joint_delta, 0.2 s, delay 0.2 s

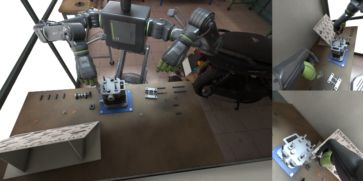R joints 98 25 -72 95 77 -81 35, 512 -12 1014, 1 -1 -100, 82 57 0, 0, tips 13 42 124, 17 52 125, 6 45 70, -10 42 62, -21 40 56. L joints 96 71 -52 109 105 -91 29, 404 272 1089, -8 -24 -97, -94 34 -1, 17, tips 15 -24 125, 15 -69 125, 6 -43 75, -10 -40 66, -21 -39 60. Torso joints 297. Base. Camera 821 247 1498, -54 -10 -83, -24 97 3

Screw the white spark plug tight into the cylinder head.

R501497501503502500504505t502490501i499508501m500500499l500500499 L500501500500500500500501t500499499i500500500m500500500r500500500l500500500 B500500500
